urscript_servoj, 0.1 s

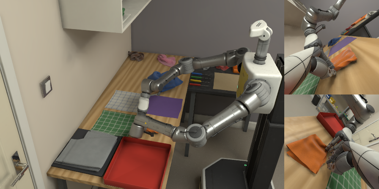R joints 71 22 -69 72 83 -51 -36, 729 72 48, 21 -3 -98, 0 100 -4, 0, tips 18 46 133, 26 56 136, 6 53 135, -11 55 132. L joints 51 39 -42 64 120 -69 -78, 700 149 22, 0 -43 -90, 0 90 -43, 0, tips 17 -43 135, 20 -58 137, 6 -55 135, -11 -52 132. Torso joints 682. Base. Camera 493 1594 1195, 13 -84 -53, -99 -15 0
servoj([1.2403, 0.3912, -1.1991, 1.2604, 1.4531, -0.8857, -0.6363]) # right
rq_move(255) # right
set_thumb([0.018, 0.046, 0.133]) # right
set_index([0.026, 0.056, 0.136]) # right
set_middle([0.006, 0.053, 0.135]) # right
set_ring([-0.011, 0.055, 0.132]) # right
servoj([0.8937, 0.6757, -0.7253, 1.1102, 2.0923, -1.2012, -1.3618]) # left
rq_move(255) # left
set_thumb([0.017, -0.043, 0.135]) # left
set_index([0.020, -0.058, 0.137]) # left
set_middle([0.006, -0.055, 0.135]) # left
set_ring([-0.011, -0.052, 0.132]) # left
set_torso([0.682])
set_base([0.000, 0.000, 0.0000])

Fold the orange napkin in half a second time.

servoj([1.2366, 0.3917, -1.2049, 1.2801, 1.4369, -0.8809, -0.6126]) # right
set_thumb([0.018, 0.047, 0.132]) # right
set_index([0.025, 0.054, 0.135]) # right
set_thumb([0.019, -0.058, 0.130]) # left
set_index([0.023, -0.047, 0.133]) # left
set_middle([0.007, -0.052, 0.133]) # left
